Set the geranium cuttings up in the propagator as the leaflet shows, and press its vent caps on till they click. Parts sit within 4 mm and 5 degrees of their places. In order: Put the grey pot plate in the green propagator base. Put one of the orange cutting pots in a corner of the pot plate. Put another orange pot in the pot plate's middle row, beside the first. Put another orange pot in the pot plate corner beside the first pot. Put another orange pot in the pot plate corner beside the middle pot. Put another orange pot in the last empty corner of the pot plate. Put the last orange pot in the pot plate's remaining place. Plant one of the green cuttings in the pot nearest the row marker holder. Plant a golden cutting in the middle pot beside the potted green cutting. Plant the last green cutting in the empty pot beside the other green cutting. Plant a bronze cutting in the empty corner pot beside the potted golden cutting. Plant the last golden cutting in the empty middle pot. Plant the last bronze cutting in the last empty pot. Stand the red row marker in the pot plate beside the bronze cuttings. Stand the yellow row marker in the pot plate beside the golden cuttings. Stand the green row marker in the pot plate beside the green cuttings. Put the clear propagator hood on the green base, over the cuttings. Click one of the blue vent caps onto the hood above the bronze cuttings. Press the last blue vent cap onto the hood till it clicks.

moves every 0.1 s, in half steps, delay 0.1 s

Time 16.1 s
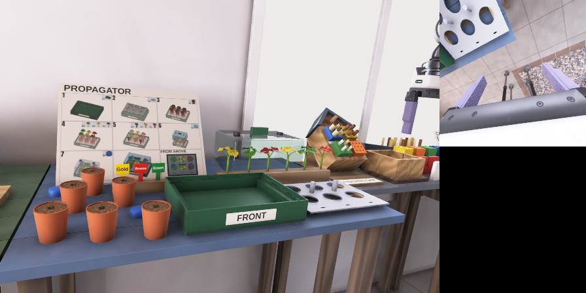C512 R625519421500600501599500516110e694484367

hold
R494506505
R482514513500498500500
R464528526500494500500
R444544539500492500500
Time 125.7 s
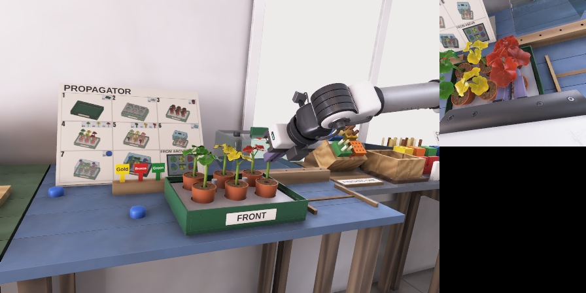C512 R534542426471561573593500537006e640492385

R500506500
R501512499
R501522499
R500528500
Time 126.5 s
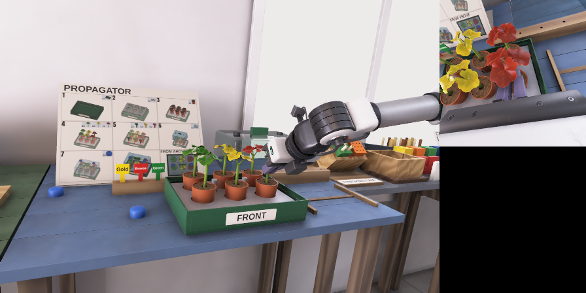C512 R534550426471561573593500537006e640496387

R500512500
R500504500
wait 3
R500500500500500500514
hold
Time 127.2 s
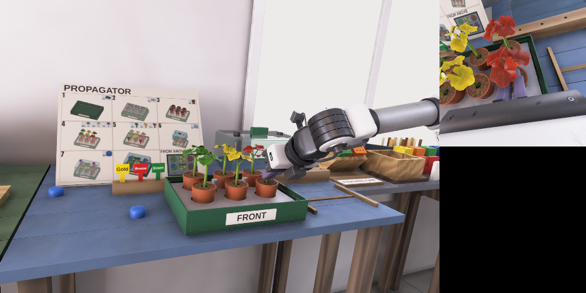C512 R534552426471562573593500537006e640498387

hold
hold
hold
hold
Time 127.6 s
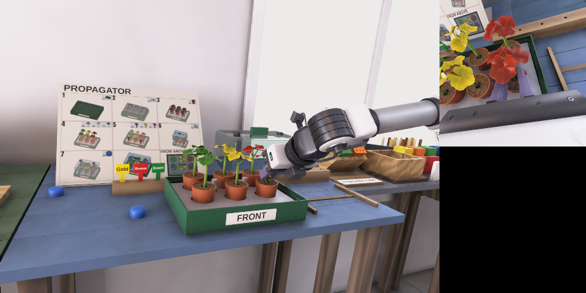C512 R534552425471562573593500537020e640498387

R503496492
R508488479
R515478460496506501493
R525470441490514504500
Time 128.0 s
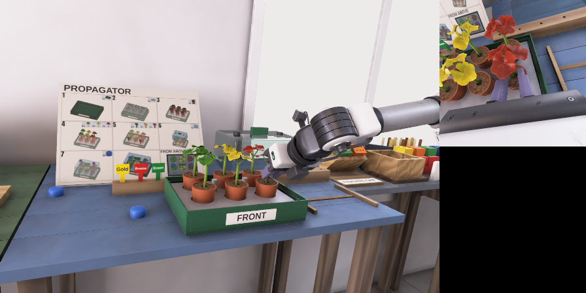C512 R535551423471562573593500537020e640497387

R524464431486524505500
R517462432483530507500e477482504
R501462438478534509500
R489464448475536508500
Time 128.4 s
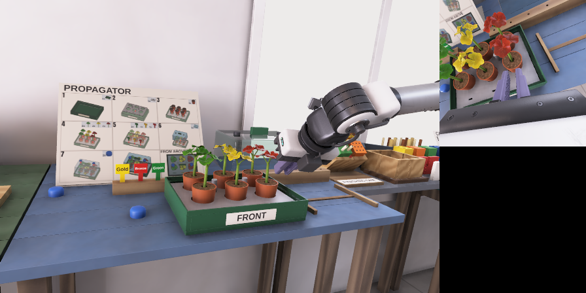C512 R539544409480568571598508520013e639493386

R473462460477536507500
R458462471477534507500
R444464483478534509500
R431466494478534509500
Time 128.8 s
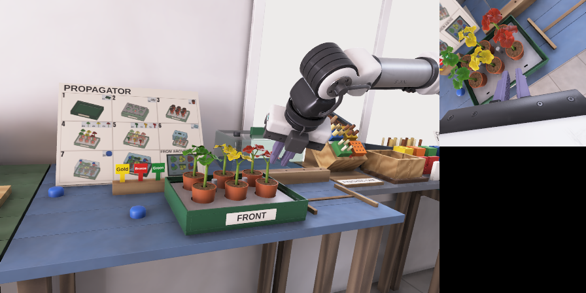C512 R533536402491578562599515495013e627489390

R418468504480534507500
R406468511480534507500e389496510
R404468516478534509500
R403468517478534509500
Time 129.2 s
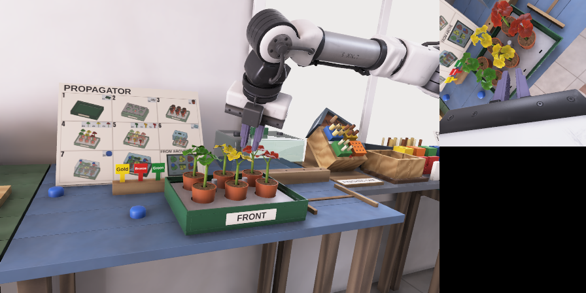C512 R516529403500586551593519469013e607487393

R406472514478534509500
R410482513481534509500
R419496511481534509500
R427506511480534510500
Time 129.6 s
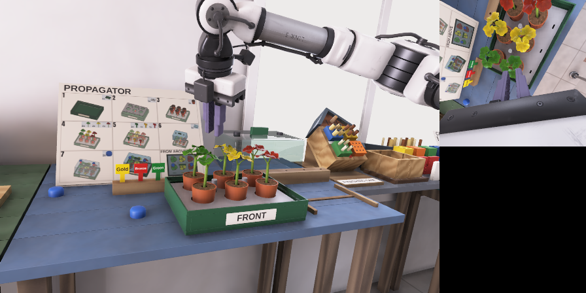C512 R495524406506594535580517442013e581488391

R434518507480532510500
R442530506480532510500
R450542504480534510500
R460554503480534510500
